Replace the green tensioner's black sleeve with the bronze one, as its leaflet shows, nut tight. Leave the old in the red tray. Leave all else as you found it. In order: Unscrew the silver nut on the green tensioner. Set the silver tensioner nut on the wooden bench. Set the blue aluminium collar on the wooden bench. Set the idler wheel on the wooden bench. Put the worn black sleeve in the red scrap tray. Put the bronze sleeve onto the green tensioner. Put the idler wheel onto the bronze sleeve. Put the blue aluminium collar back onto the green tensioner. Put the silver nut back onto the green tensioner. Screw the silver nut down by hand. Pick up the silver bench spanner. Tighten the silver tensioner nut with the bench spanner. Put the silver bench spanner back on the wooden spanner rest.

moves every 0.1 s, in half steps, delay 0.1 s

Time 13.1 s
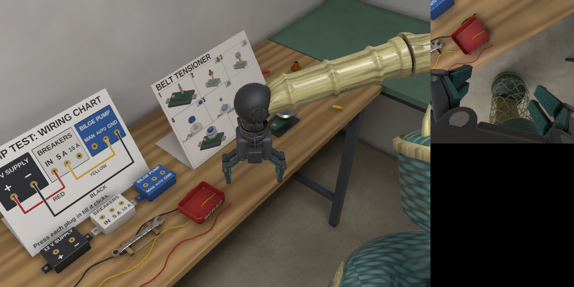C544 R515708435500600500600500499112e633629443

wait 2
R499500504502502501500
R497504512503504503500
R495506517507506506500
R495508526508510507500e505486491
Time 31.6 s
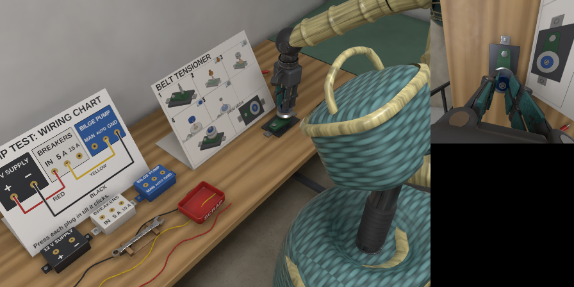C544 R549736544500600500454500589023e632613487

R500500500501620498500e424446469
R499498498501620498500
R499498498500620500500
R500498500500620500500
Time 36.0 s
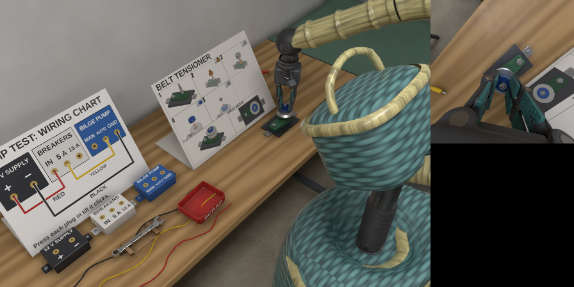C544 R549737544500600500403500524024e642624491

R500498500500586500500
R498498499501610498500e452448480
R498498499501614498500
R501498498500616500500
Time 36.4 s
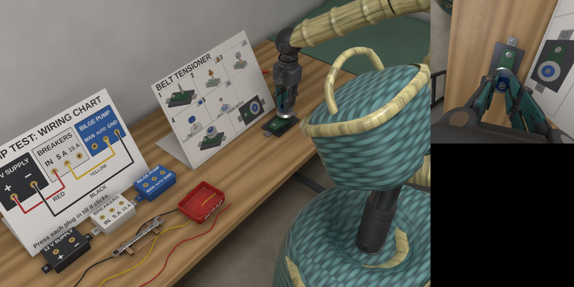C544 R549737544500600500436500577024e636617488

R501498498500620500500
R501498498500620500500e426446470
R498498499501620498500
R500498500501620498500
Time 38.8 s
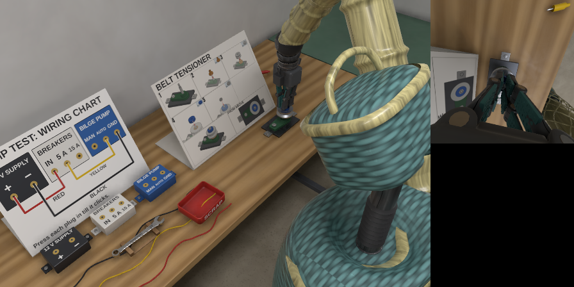C544 R549737544500600501571500430008e567591463

R501498498498376499500e608506536
R501498498499378502500
R501498498499378502500
R501498498498378501500
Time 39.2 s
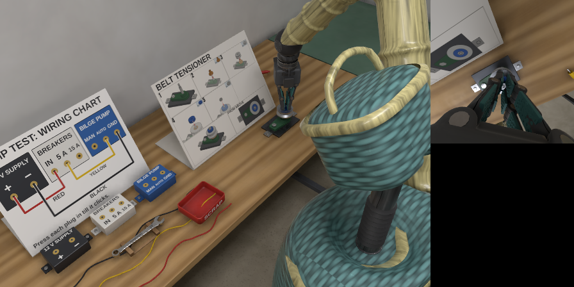C544 R549737544500600501599500512008e588592470

R501498498498378501500
R501498498499378502500
R501498498499378502500e602544536
R501498498500380500500
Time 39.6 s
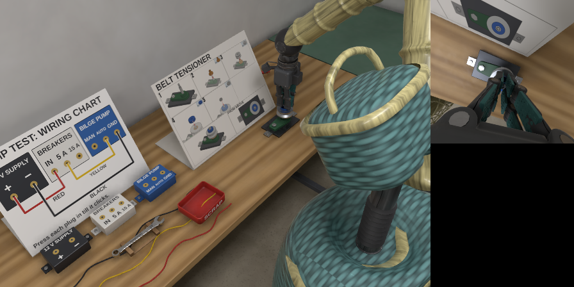C544 R549737544500600501551499586008e608598477

R501498498499380502500
R501498498498380501500e590562535
R501498498498380499500
R501498498500382500500
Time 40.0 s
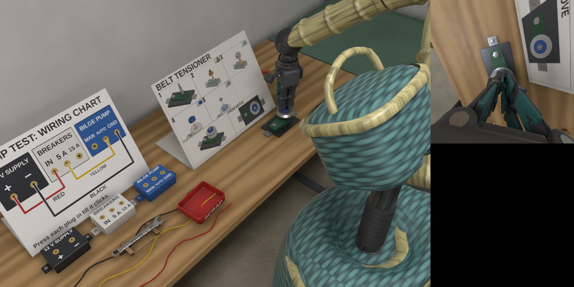C544 R549737544500600500466500594008e627609485

R501498498499382502500e565562527
R501498498499396502500
R501498498499412502500e541546518
R501498498500442500500
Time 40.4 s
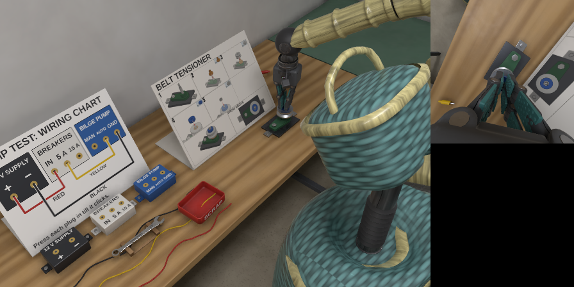C544 R549737544500600500408500539008e639621490

R501498498500476500500
hold
hold
R501498498500500500500
hold
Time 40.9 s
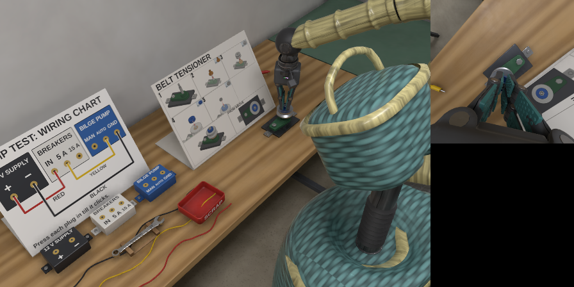C544 R549737544500600500402500522008e643624491

hold
hold
R501498498500504500516
R501498498500506500500
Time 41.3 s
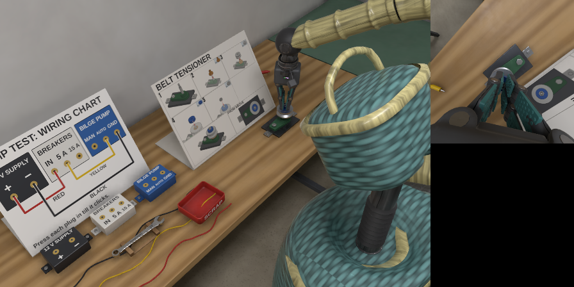C544 R549737544500600500402500521008e643624491

R498498499
R498498499500510500500
R498498499498548499500
R499498498498588499500e463460485
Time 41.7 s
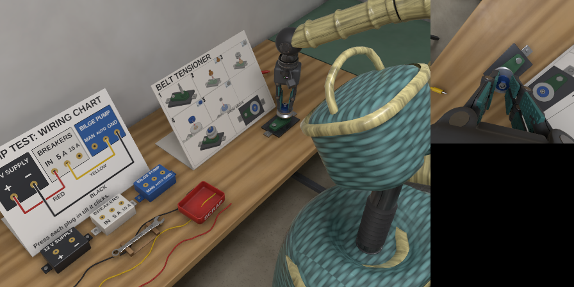C544 R549737545500600500405500530024e642624491

R499498498501610498500
R499498498501616498500e445444475
R501498498500618500500
R500500500500618500500
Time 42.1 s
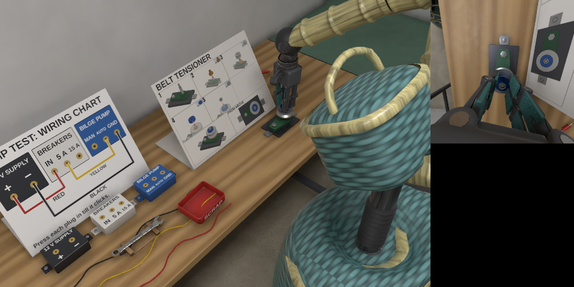C544 R549736544500600500456500590024e632613487

R500498500501618498500e424446469
R498498499501618498500
R501498498500618500500
R501498498500616500500
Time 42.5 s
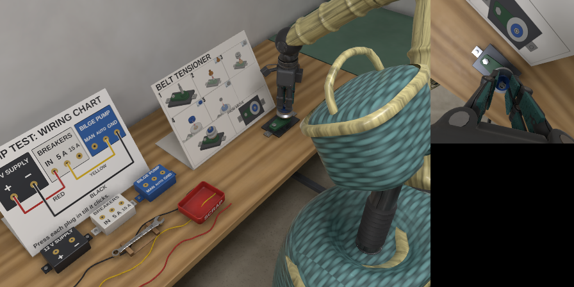C544 R549736544500600500541500591024e616602480

R500498500501616498500e412464468
R498500499501618498500
R498500499500618500500
R501498498500618500500
